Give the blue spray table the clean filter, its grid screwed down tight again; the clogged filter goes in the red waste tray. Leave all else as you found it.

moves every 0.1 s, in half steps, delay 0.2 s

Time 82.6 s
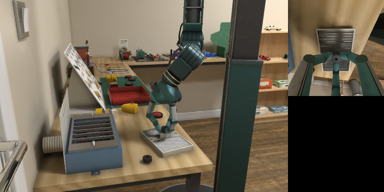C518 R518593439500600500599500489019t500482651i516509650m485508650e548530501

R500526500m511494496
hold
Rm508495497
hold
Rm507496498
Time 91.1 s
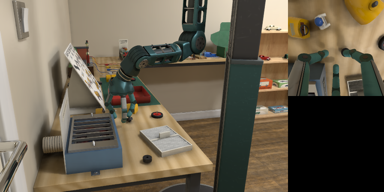C518 R480597476500600500596500471046t500468653i527516652m473516652e550530508

R504500495500498500500
R502500496
R502500496
hold
hold
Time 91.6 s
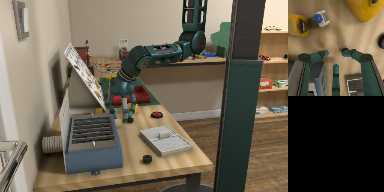C518 R480597475500600500596500471046t500468653i527516652m473516652e550530509

hold
R502478499t500505500i496498500m504498500
R507458493
R529454472500496500500t500505500i496498500m504498500
R553460450500492500500t500505500i496498500m504498500
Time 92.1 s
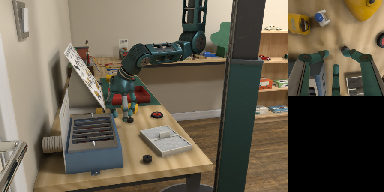C518 R481593474500600500596500471040t500472653i525514652m475514652e550530509

R570476433500490500500t500504500i496498500m504498500
R577490425499490498500t500501500i498499500m502499500
R579498421500488497500t500506498i493496497m507496497
R578500420499488498500t500502499i498499499m502499499
R579502421499488498500t500506498i493496497m507496497
